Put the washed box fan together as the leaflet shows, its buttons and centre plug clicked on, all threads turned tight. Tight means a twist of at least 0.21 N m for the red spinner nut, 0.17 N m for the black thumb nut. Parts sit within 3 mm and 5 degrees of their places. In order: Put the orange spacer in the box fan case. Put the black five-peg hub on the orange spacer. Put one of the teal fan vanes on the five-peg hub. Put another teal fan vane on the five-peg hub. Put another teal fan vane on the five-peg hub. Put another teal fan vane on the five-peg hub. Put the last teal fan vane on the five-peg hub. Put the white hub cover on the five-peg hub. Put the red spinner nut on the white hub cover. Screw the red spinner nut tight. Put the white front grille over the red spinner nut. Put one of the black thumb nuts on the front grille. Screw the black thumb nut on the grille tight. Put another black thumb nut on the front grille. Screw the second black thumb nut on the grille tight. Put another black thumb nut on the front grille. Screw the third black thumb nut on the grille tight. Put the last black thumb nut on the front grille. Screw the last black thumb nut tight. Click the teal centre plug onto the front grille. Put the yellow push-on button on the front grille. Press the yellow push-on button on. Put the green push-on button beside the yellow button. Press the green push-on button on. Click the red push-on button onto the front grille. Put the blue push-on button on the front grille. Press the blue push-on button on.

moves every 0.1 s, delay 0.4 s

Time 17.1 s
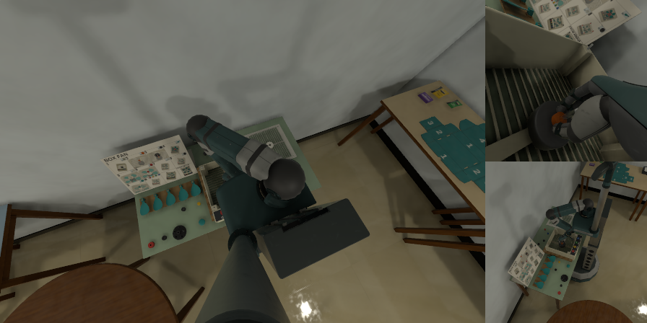C570 R475751309500600500420500560014t515530624i524561625m506559625e458627326

Rt501490500i500508500m500511500
Rt501491499m500507500
Rt500499500
Rt500502500
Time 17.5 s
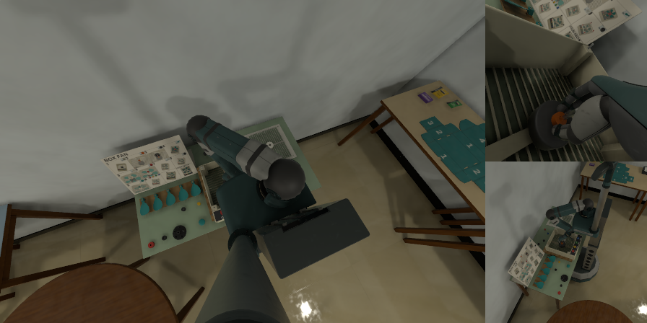C570 R475751309500600500420500560020t515528624i524564625m506562625e458627326

R500498500t500504500
R500491500
R500482500
R500472500
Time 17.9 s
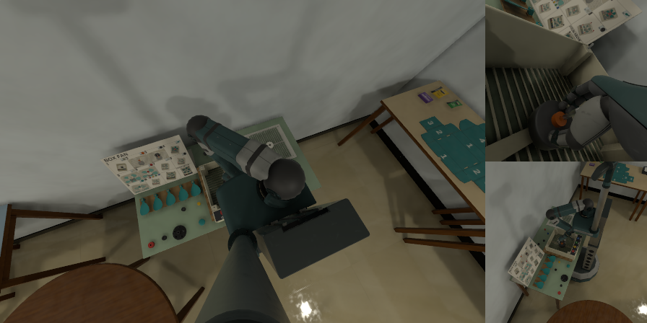C570 R475751309500600500420500560039t515518624i524572625m506572625e458627326

R500467500
R500471500
R500480500
R500490500
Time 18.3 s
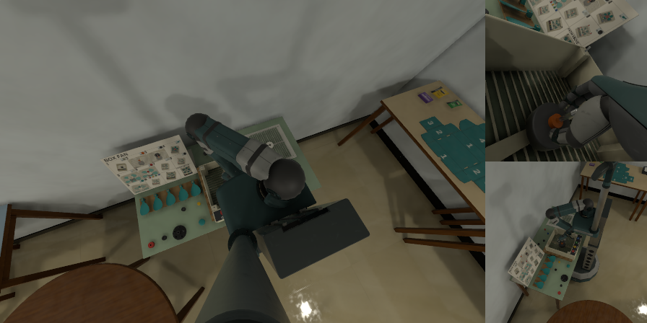C570 R475747309500600500420500560036t515521624i524572625m506572625e458624327

hold
hold
R500500500
hold
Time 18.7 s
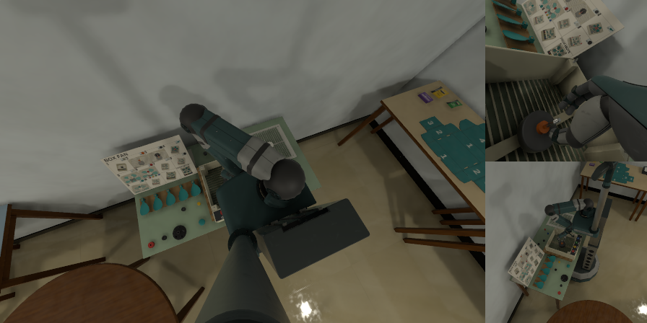C570 R475735309500600500420500560036t515521624i524572625m506572625e457613327

Rt500497501i499505501m500496498
Rt500487502i497516502m499483487
Rt500475501i495525501m499472467
Rt500472498i493524498m500477458
Rt500479497i494518496m501489465
Rm501497484
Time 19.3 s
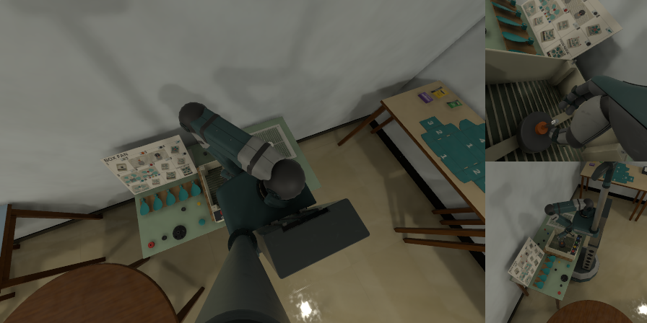C570 R475734309500600500420500560036t515521624i524573626m506572625e457612327

Rm501499494
Rm500500497
R499499500t500509501i500494501m500501497
R489495499500496500500t500511501i500489501
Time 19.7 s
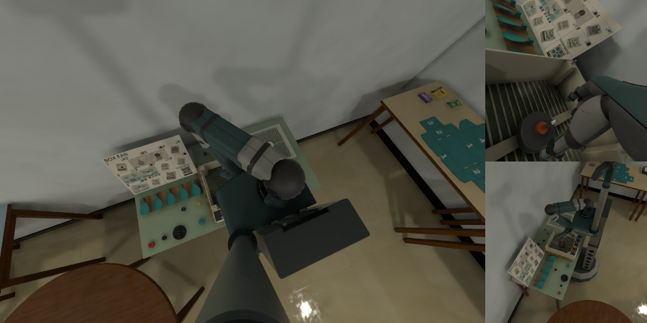C570 R475734309500600500420500560064t515493624i517600626m505543582e457612327

R476491496500492500500t500514501i500487501
R463487491500488500500t500512500i500491500
R453484486500485500500t500512500i500490500
R449485480500484500500t500512500i500489500
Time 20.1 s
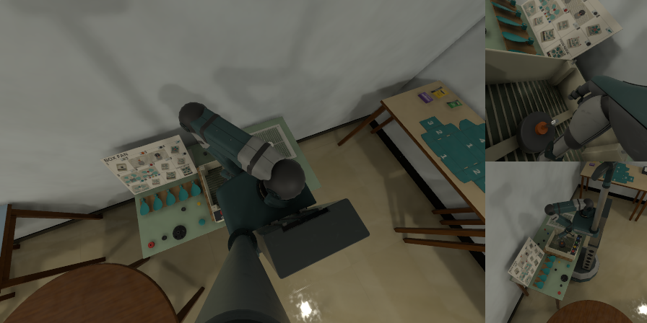C570 R475734309500600500420500560068t515490624i516604624m506543575e457612327

R449488475499484500500t500513500i500490500
R451494470499484500500t500511500i500490500
R452498466500485500500t500509500i500488500
R454502462500485500500t500508500i500488500
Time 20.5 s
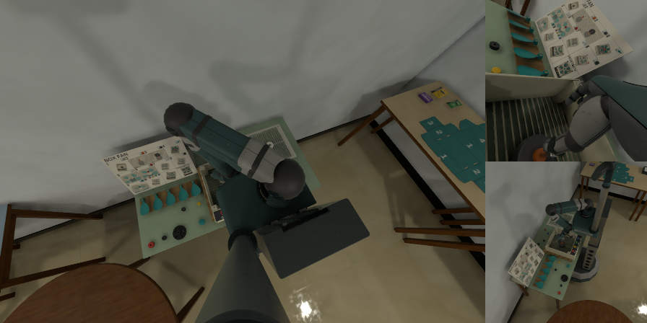C570 R461729306500600500411500546045t515506624i516589626m506544574e451599315

R457505459500485500500t500499500i500497500
R461508456500486501500t500506499i500493499m500500499
R465510454499487501500t500504500i499497500m501500500
R468511451499487500500t500505499i500493499m500500499
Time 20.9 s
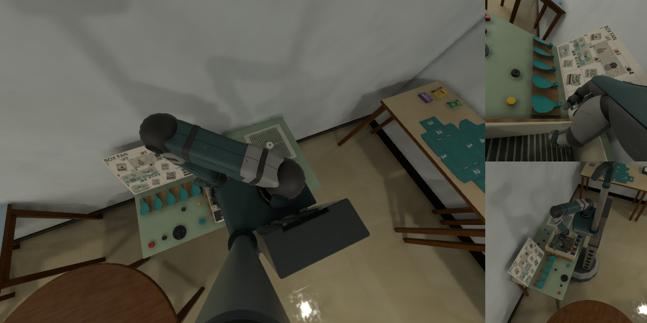C570 R440726294500600500403500524025t515520625i516575626m506544574e446588296

R471512449500487500500t500502500i500499500m500500501
R474511448500487501500
R477511447500488501500
R480510446499488500500
